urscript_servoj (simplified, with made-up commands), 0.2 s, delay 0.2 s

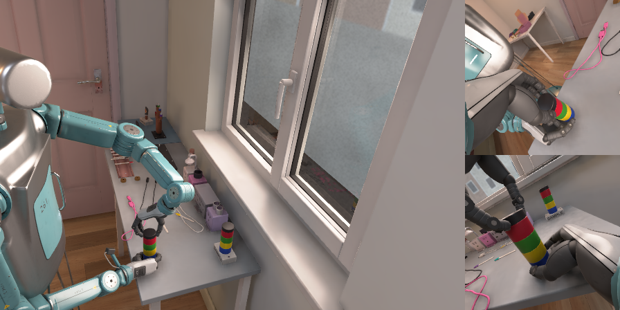R joints 3 0 -38 73 -49 1 123, 403 99 14, 18 91 -38, 98 -19 0, 23, tips 15 20 124, 14 73 125, 6 45 63. L joints 77 11 -96 67 102 -102 -138, 404 102 116, 0 0 -100, 96 -28 0, 36, tips 17 -20 124, 24 -72 125, 5 -72 125. Torso joints 350. Base. Camera 376 -864 980, 25 84 -49, 97 -23 11
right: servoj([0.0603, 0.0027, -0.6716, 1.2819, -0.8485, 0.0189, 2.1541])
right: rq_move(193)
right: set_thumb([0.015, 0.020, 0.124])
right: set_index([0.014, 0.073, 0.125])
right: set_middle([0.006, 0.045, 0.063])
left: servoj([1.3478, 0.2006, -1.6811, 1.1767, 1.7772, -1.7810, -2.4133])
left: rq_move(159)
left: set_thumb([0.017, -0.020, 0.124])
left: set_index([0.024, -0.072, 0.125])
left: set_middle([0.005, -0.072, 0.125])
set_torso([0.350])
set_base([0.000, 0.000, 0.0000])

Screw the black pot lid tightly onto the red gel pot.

right: servoj([0.0646, 0.0075, -0.6783, 1.2816, -0.8451, 0.0185, 2.1581])
right: rq_move(233)
right: set_thumb([0.016, 0.047, 0.117])
right: set_index([0.019, 0.047, 0.117])
left: servoj([1.3541, 0.1882, -1.6948, 1.1907, 1.7482, -1.7969, -2.4623])
left: rq_move(197)
left: set_thumb([0.015, -0.053, 0.113])
left: set_index([0.022, -0.055, 0.121])
left: set_middle([0.006, -0.055, 0.120])
